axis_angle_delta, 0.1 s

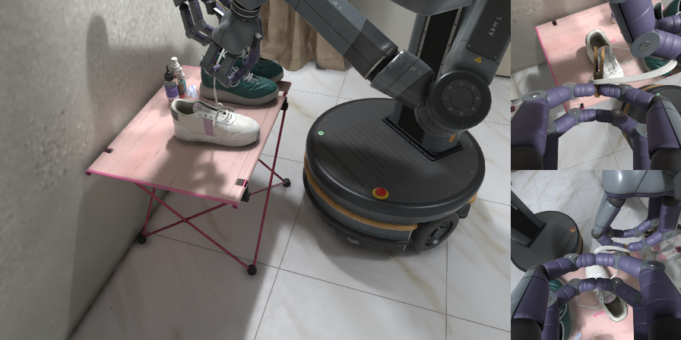R 548 -112 727, -29 56 -78, 90 44 -2, 0, tips 22 -7 157, 22 7 158, -22 7 158, -22 -7 158. L 580 -24 678, 15 -31 -94, -91 -43 0, 4, tips 22 13 157, 22 -10 155, -22 -6 154, -22 7 154. Camera 893 790 1196, -31 -66 -69, -90 44 -2

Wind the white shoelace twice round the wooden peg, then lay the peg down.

right position: -1.1 -1.7 -4.2; rotation: -0.21 0.69 0.69 2.2; thumb: 0.0 0.5 -0.3; index: 0.0 -0.9 -0.4; middle: 0.0 -0.9 -0.4; ring: 0.0 0.9 -0.5
left position: -0.1 -0.1 -0.8; gripper: 0.0; thumb: 0.0 -1.4 -0.8; index: 0.0 2.5 -2.1; middle: 0.0 2.0 -1.3; ring: 0.0 -1.9 -1.3
